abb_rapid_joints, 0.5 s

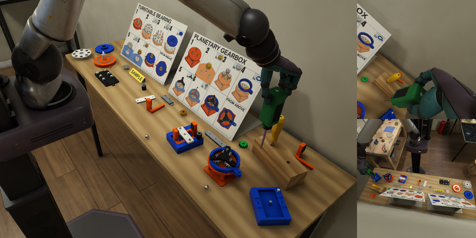R joints 36 36 -8 84 41 30 -70, 554 -370 325, -1 -18 -98, 100 -8 1, 36, tips 15 21 124, 24 72 125, 7 71 126, -10 42 56, -22 42 51. Torso joints 855. Base. Camera -17 -722 762, 44 63 -64, 82 -58 0
MoveAbsJ [36.2,35.8,-8.0,84.1,40.7,29.8,-70.4], vmax, fine, tool0;
g_MoveTo 36.0;
Set_thumb [15.3,20.5,124.3];
Set_index [23.7,71.5,125.4];
Set_middle [6.9,71.5,125.5];
Set_ring [-9.8,42.1,56.0];
Set_little [-22.0,42.1,50.9];
Set_torso [855.2];
Set_base [0.0,0.0,0.0];

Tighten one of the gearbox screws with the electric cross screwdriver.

MoveAbsJ [48.5,22.0,4.5,109.6,51.3,25.4,-95.1], vmax, fine, tool0;
g_MoveTo 21.1;
Set_thumb [17.9,52.1,114.3];
Set_index [21.8,54.9,121.2];
Set_middle [6.0,55.4,120.0];
Set_ring [-9.9,42.3,55.8];
Set_little [-21.3,41.3,51.6];
Set_base [0.0,0.2,0.0];
